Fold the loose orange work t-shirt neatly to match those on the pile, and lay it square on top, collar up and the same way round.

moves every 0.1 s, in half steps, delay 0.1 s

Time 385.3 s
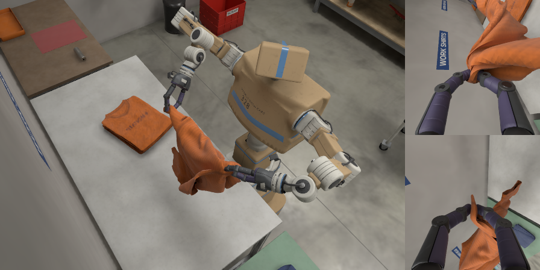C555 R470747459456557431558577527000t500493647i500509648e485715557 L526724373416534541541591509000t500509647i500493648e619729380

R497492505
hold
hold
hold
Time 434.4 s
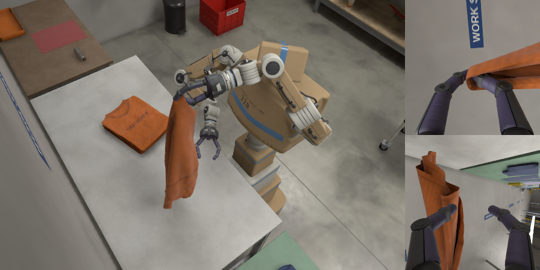C555 R512830452491526404600500491056t500464646i500536646e483811563 L485687415407517466517598506000t500504645i500493648e588705420

hold
hold
hold
hold
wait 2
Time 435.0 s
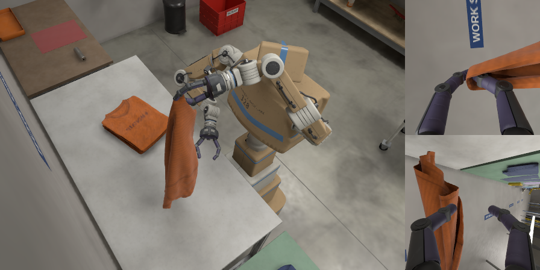C555 R512830452491526404600500491056t500464646i500536646e483810563 L485687415407517466517598506000t500504645i500493648e588705420

hold
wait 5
R493496498498498501500t500505500i500495500
R481496493496496501500
R466496489496494501500t500505500i500495500
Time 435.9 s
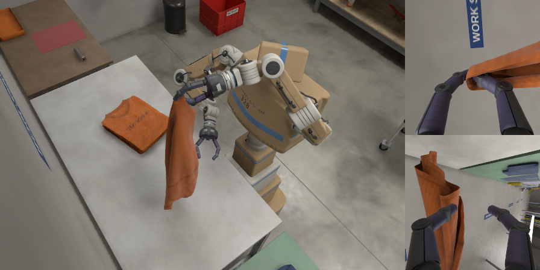C555 R509829451493524403600500492048t500468646i500532647e481809563 L485687415407517466517598506000t500504645i500493648e588705420

R457496487496492499500t500504500i500495500
R452494486494492500500t500508498i500489498
R451494487494490500500t500502500i500497500e478460504
R451494487494490500500e480464502
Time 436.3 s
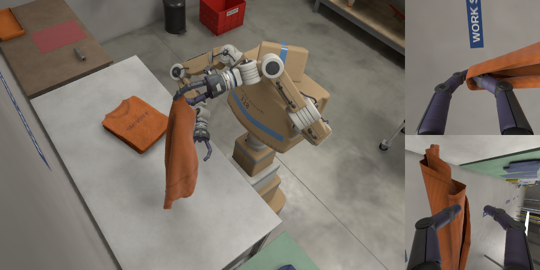C555 R499829448499520402600499499036t500473646i500525646e477801565 L485687415407517466516598506000t500504645i500493648e588705420

R452494486494490500500i500503501e485474498
R452496486494492502500e488480495
R452494486494492502500
R464494490494492502500
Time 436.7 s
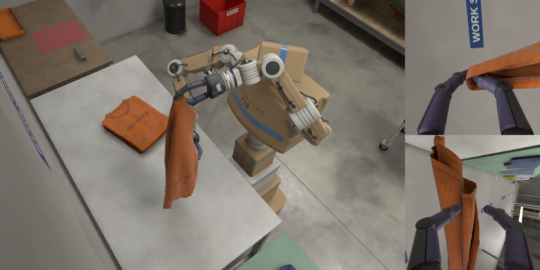C555 R490828445504516401600500504039t500472646i500528647e474796565 L485687415407517466517598506000t500504645i500493648e588705420

R474496491496494501500
R488496495
hold
hold
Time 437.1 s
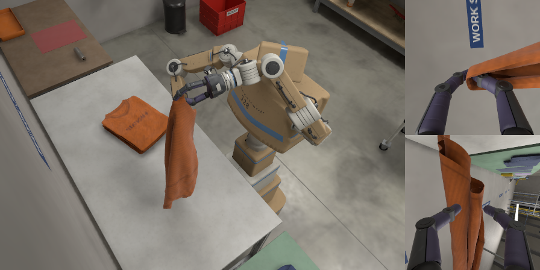C555 R486828444507514401600500507039t500472646i500528647e473795564 L485687415407517466517598506000t500504645i500493648e588705420

hold
R505498495
R507498488
R510500478
R511500474
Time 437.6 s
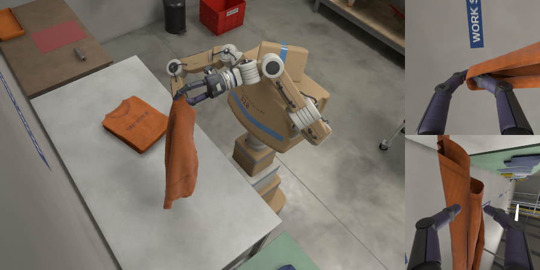C555 R486828442507514401600500507039t500472646i500528647e474796562 L485687415408517466517598506000t500504645i500493648e588705420

R513498471
R511498472
R508500471
R508500471
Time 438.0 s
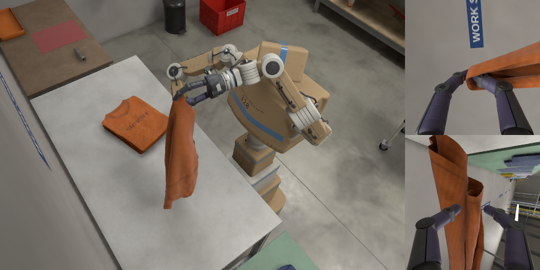C555 R488829436507514401600500507039t500472646i500528647e474798556 L485687415408517466517598506000t500504645i500493648e588705420

R506500471
R503500474
R504498478500500500500
R504498484
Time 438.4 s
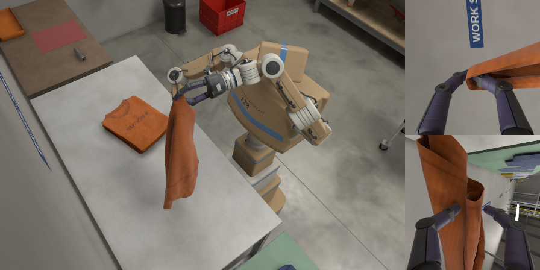C555 R489829430507514401600500507039t500472646i500528647e475799551 L485687415408517466517598506000t500504645i500493648e588705420

R502498491
R501498498
hold
hold
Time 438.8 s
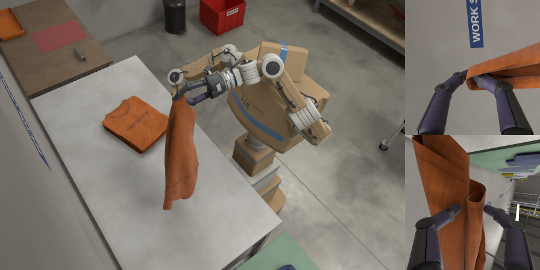C555 R489829428507514401600500507039t500472646i500528647e475799550 L485687415407517466517598506000t500504645i500493648e588705420

hold
hold
hold
hold
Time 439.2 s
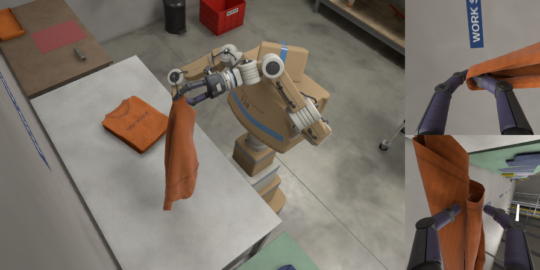C555 R489829428507514401600500507039t500472646i500528647e475799550 L485687415407517466517598506000t500504645i500493648e588705420

hold
hold
hold
hold
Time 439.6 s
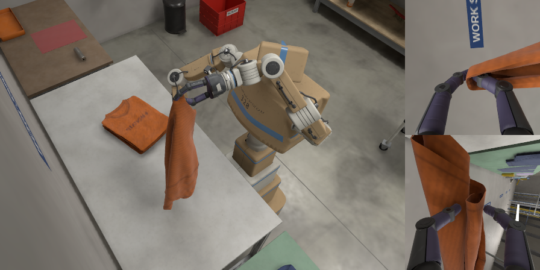C555 R489829428507514401600500507039t500472646i500528647e475799550 L485687415407517466517598506000t500504645i500493648e588705420

hold
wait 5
R508498500
R515498500
R516498499
